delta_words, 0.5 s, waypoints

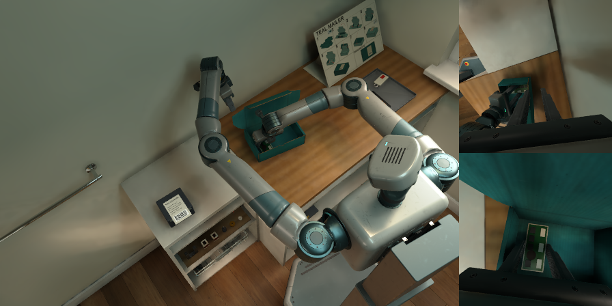R 38 1435 986, -12 95 28, 92 0 40, 55. L -101 1215 1037, 19 98 9, -46 1 89, 30. Base. Camera 1455, -7 84 55, 100 9 0

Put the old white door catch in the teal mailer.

R up 1 tipaway 0 open 15 L right 0 tipaway 0 B500500500
